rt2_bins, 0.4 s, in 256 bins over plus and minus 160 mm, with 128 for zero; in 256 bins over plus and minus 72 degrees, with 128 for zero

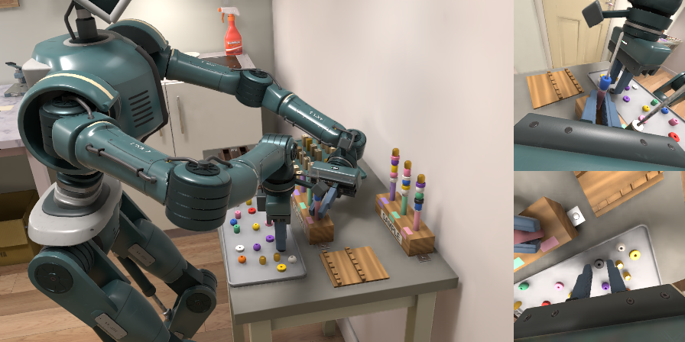R 404 -144 833, 0 0 -100, -5 -100 0, 27. L 485 -88 865, -44 -83 -34, -88 47 0, 11. Base. Camera 423 -1051 1478, -6 88 -47, 100 4 -6

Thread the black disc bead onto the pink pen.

0 128 128 118 128 128 128 192 128 128 128 128 128 128 254 128 128 128
